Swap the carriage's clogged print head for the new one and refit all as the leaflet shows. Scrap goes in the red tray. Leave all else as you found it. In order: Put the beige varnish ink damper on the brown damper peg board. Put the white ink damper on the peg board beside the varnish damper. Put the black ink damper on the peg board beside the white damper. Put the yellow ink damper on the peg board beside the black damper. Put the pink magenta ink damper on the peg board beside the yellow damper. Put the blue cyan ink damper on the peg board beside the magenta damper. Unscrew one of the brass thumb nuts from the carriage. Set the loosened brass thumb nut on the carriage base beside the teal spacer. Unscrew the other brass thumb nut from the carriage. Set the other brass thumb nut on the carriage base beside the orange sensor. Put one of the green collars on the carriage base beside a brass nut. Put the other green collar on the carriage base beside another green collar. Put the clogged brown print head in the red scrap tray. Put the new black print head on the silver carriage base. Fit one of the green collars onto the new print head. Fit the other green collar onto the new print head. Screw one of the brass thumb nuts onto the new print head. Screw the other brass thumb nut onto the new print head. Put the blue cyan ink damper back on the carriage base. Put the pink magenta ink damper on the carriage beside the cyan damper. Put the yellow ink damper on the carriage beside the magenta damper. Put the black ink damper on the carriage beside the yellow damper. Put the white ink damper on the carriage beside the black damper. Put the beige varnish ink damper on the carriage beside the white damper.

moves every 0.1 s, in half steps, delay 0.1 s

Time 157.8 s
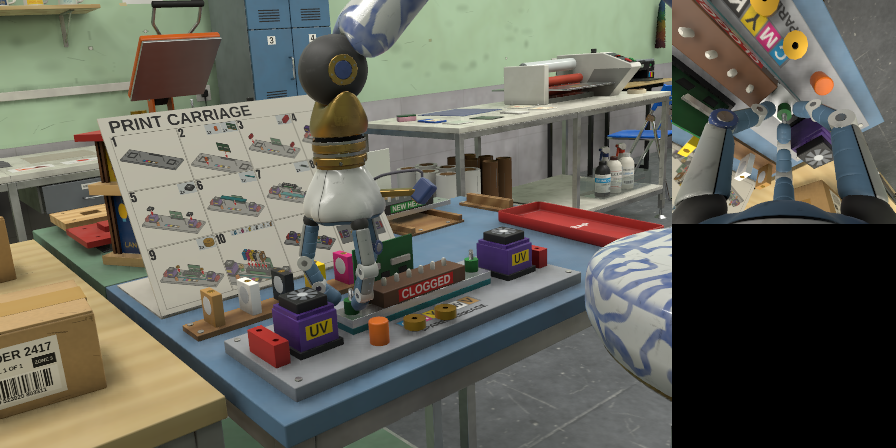C513 R500565429500600500440500420024t500480646i517510646m483509646e561451443

R500502500
hold
Rt500503500i498499500m502499500
Rt500505500i497498500m504498500
Rt500505500i496498500
Rt500505500i496498500m504498500
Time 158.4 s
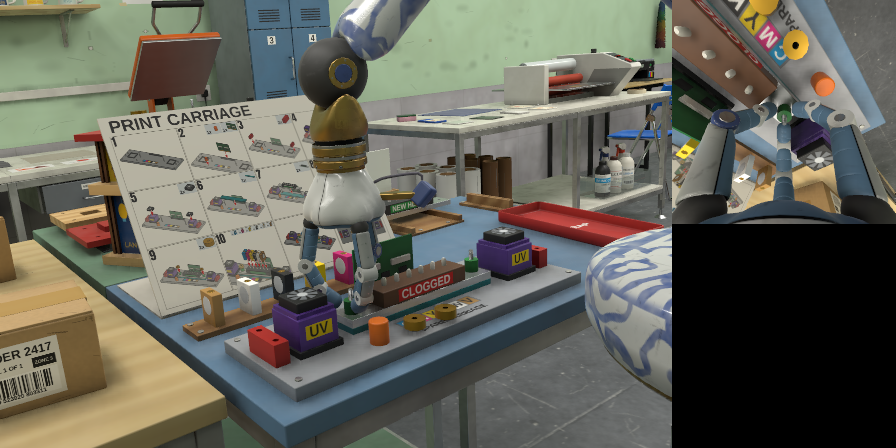C513 R500565429500600500440500420020t500483647i516509646m485509646e561452443

Rt500505500i496498500m504498500
Rt500502499i497498499m503498499
Rt500506496i491494495m509494495
Rt500511493i485491490m515491490
Rt500512493i484491490m515491490
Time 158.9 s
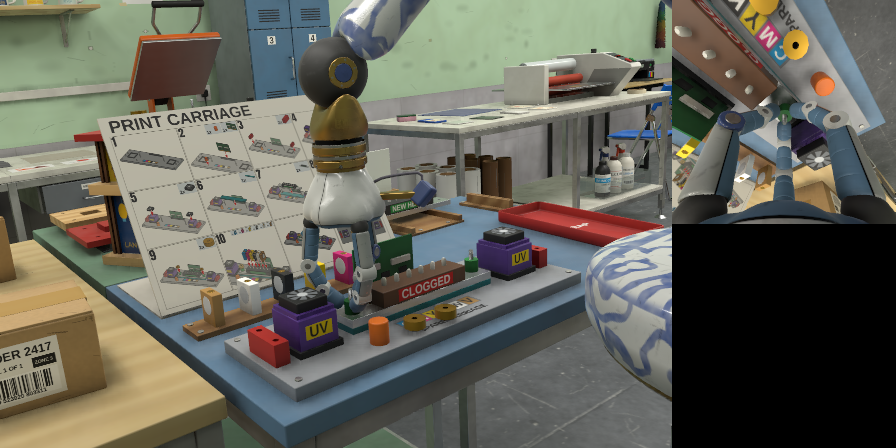C513 R500565429500600500440500420013t500486646i513508646m488507646e561452443

hold
Ri485492491
hold
hold
R500488500
R500474500
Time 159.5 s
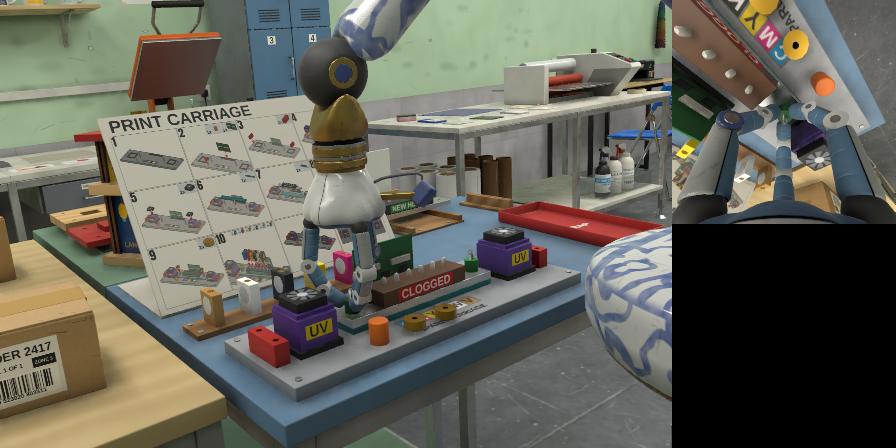C513 R500565429500600500440500420012t500487646i513508646m488506646e561451442

R500466500
R502466501
R509464504
R524462505500498500500
R553470512500492500500
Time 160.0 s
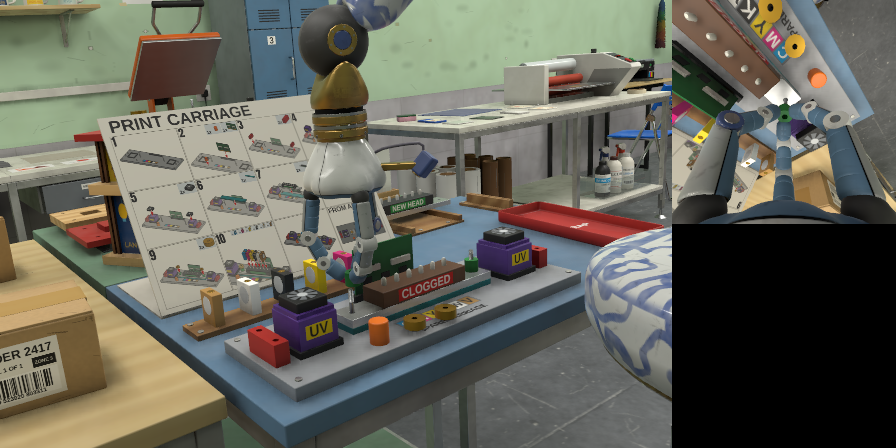C513 R502555430500600500441500419012t500487646i513508646m488506646e567446441

R580480520500488500500
R596490523498486499500t500511495i486491491m514493492e578462497
R600500525498484499500
R598516524500482500500
R590532521500482500500
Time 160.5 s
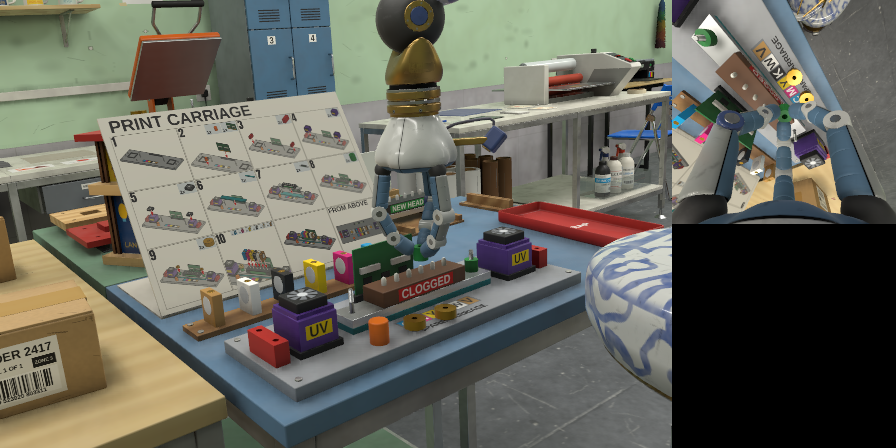C513 R524553435499600500451500413012t500487646i513507646m488507646e583438439

R565552516499486497500
R537566510499492497500
R514556503
R506536500
R502518501
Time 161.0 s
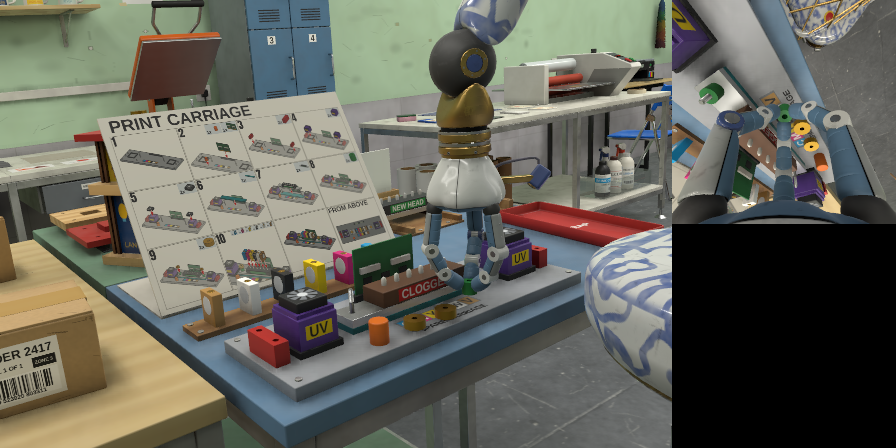C513 R536568438500600499459499409012t500487646i513507646m488507646e584440443

R498508499
hold
R500500500
hold
hold
R500500500
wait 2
R500502500
R500506500
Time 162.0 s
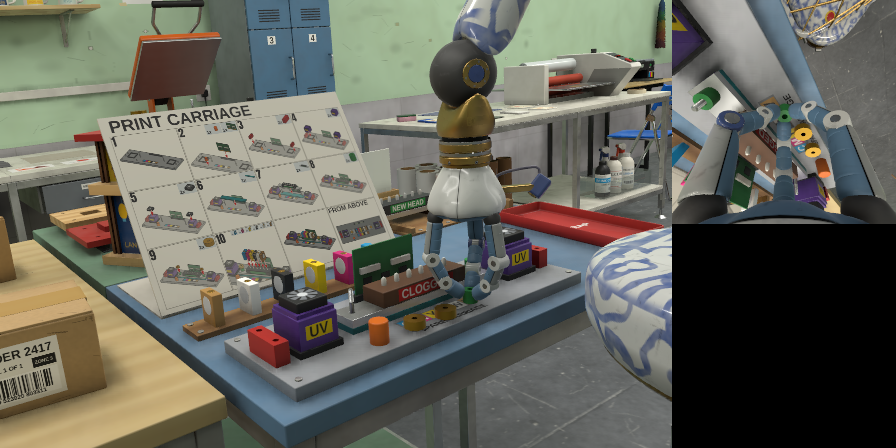C513 R536569438500600500459500409012t500487646i513507646m488507646e583440444

R500510500
R500510500
R500508500
R500500500
R500498500
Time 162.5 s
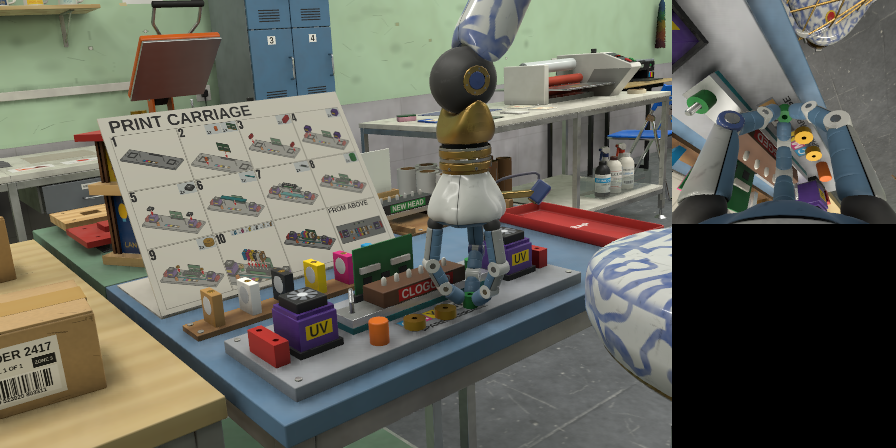C513 R536571438500600500459500409012t500487646i513507645m489507646e581441444

hold
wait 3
Rt500509496i488493494m511494494
Rt500504499i495497498m504498498
Rt500499500i501500500m499500500
Ri501501500m499501500
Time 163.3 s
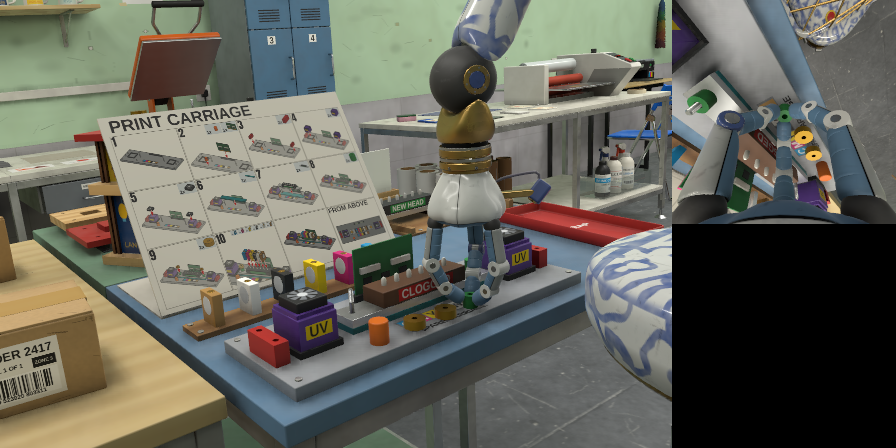C513 R536570438500600500459500409013t500486646i514507646m488507646e582441444

Rt500498500i501501500m499501500
R500498500t500498500i501501500m498501500
R500484500t500494500i504502500m496502500
R501466503i504502500m496502500
R504444512500506500500t500496500i503502500m496502500
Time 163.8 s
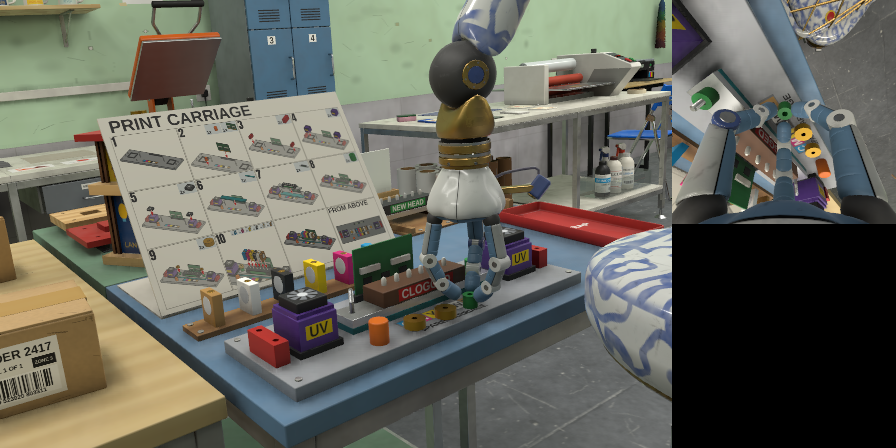C513 R536568438500600500459500409022t500481646i517510646m484509646e583440444

R506432528500512500500t500501500i499500500m499500500
R513448556500518500500t500501500
R520474578500522500500
R519496580500522500500
R516510566500516500500
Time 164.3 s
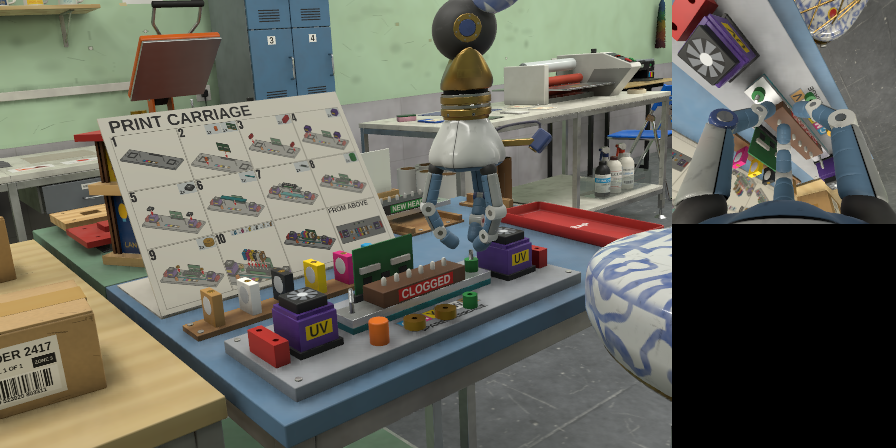C513 R540557453500600500444500417024t500480646i517510646m483510646e595436441

R509518540502508501500
R504518517
R501514503
R500508500
R500502500500502500500
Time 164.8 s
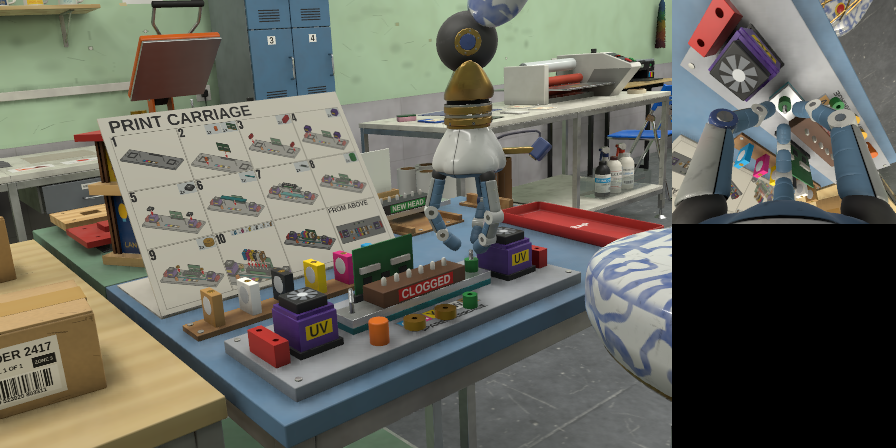C513 R541561458499600500442500419024t500480646i517510646m483510646e594438445

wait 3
R500500500
hold
hold
R500512500
R501522498501500498500
R499522497
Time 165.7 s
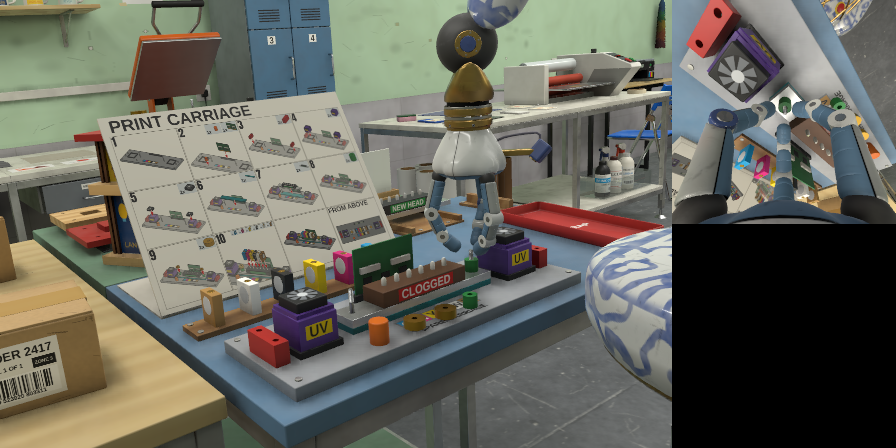C513 R541562458500600500441500419024t500480646i517510646m483510646e593439446

R501516498
R500510500
R500506500
R500504500
hold
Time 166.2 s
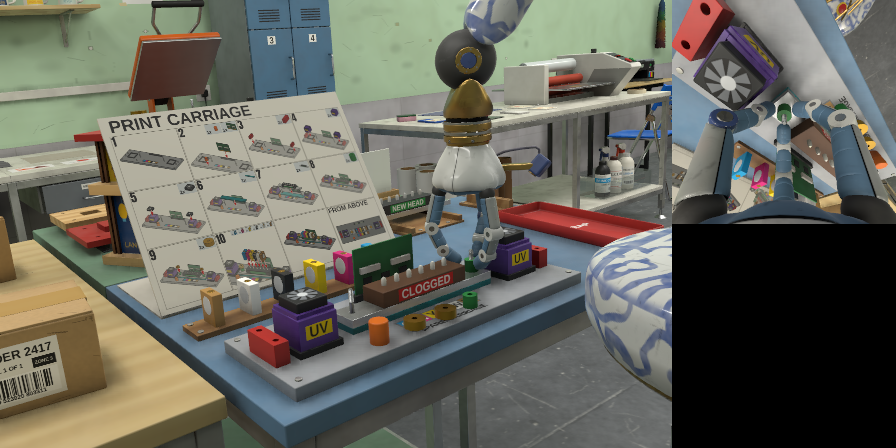C513 R541566458500600501441501419024t500480646i517510646m483510646e591440448

hold
Rt500502500i499499500m501500500
Rt500505500i497498500m503499500
hold
Rt500505500i496498500m503498500
Rt500505500i496498500m503498500
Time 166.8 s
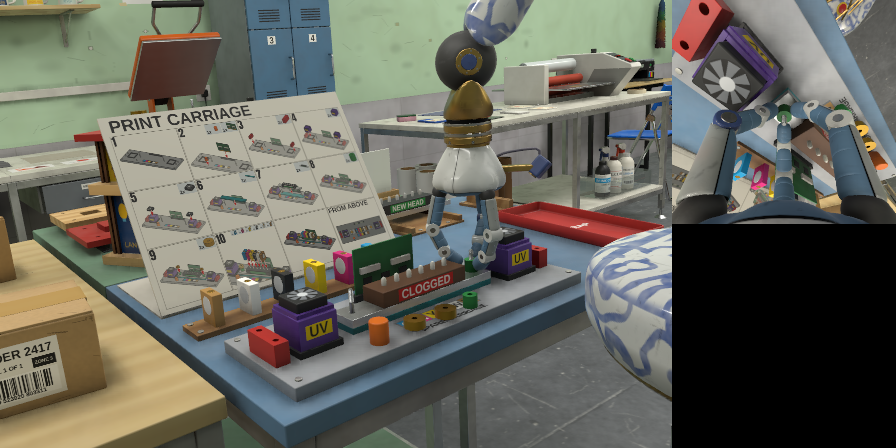C513 R541566458500600501441501419017t500485646i514508646m485509646e591440448

Rt500501500i501500500m503498500
Rt500503498i496498498m503498498
Rt500508496i490494494m509495495
Rt500511494i486492492m513493492
Rt500508496i489493494m510494495
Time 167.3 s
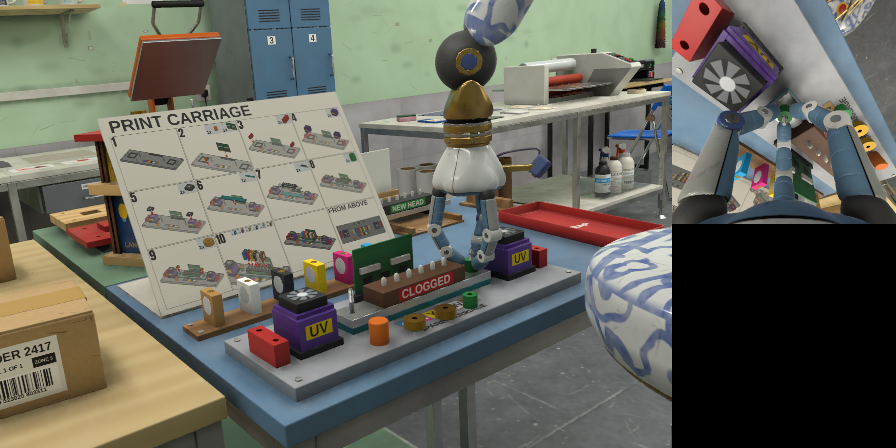C513 R541566458500600501441501419013t500487646i513508646m487508646e591440448

Rm509495495
hold
Rt500508496m509494495
hold
Ri488493494m510494495
R500496500t500509495m511494494
R500486500i488493493
R500476500i488492493
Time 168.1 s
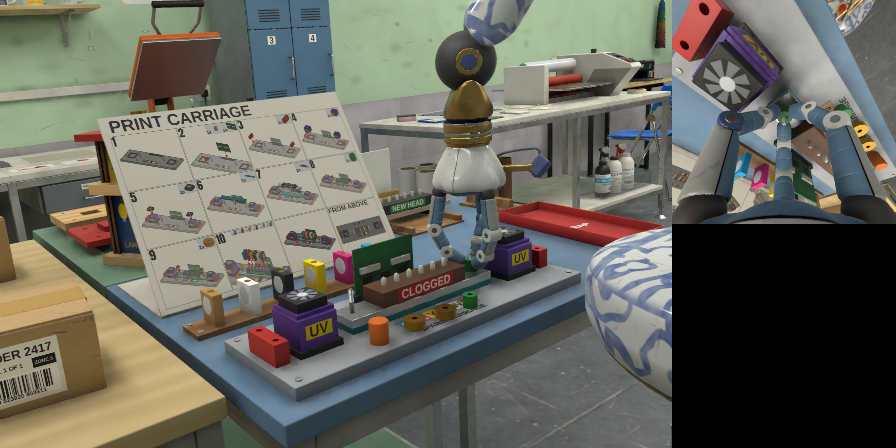C513 R541565458500600501441501419013t500487646i513508646m487507645e592440447

R500468500i487492493
R501464498t500510495m512493493
R504460491498496499500i487492492
R506460479498492499500
R515480450500484500500t500511494i485491491m513493492
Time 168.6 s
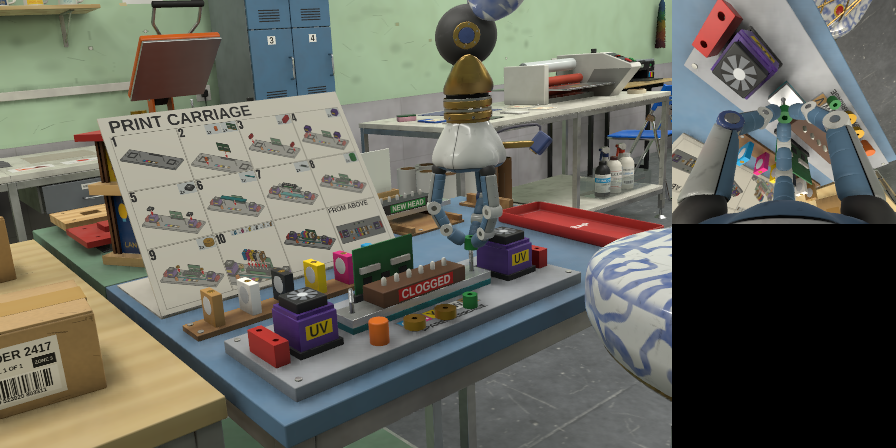C513 R541557457500600500442500419012t500487646i513507646m487507645e595436442

R521510427500476500500
R516546440498474499500
R509570469498480499500
R502564488497488501500
R502540494
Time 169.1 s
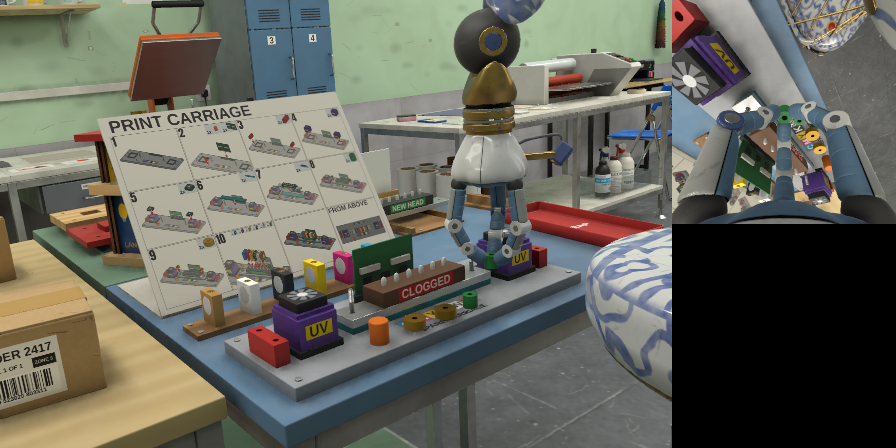C513 R545565444501600500458500409012t500487646i512507646m488507645e591437442

R503520499
R500510500
hold
hold
hold
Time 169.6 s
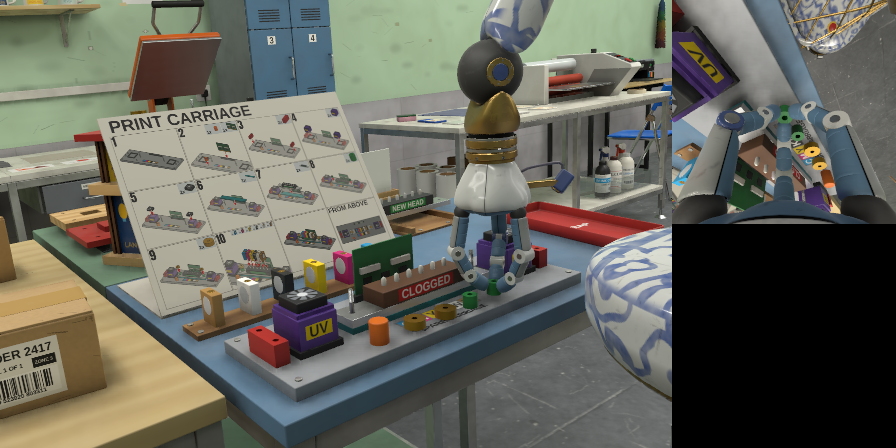C513 R545569443500600499459499409012t500487646i512507646m488507645e589438443

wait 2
R502502501
R502506501
R500510500
R500510500
R500506500
R500500500
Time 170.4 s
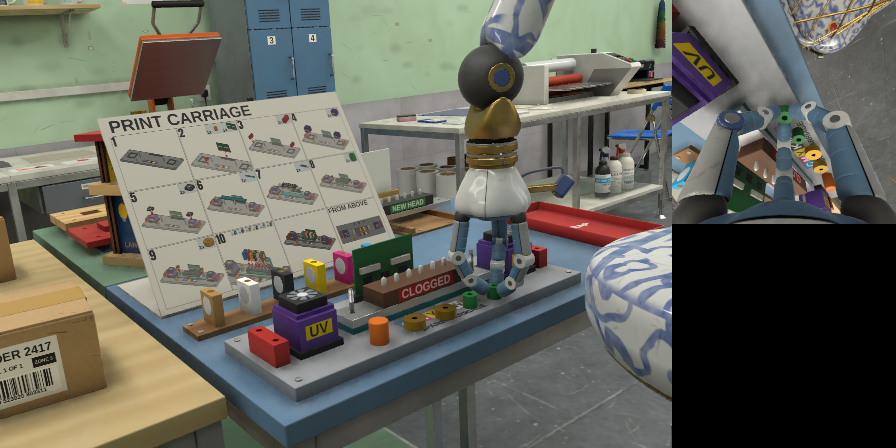C513 R545571444500600499459499409012t500487645i512507646m488507645e587439444

hold
hold
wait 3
Rt500510496i487491492m512493494
R500500500500502500500t500504498i494496497m505497498
Rt500500499i500501500m500501500
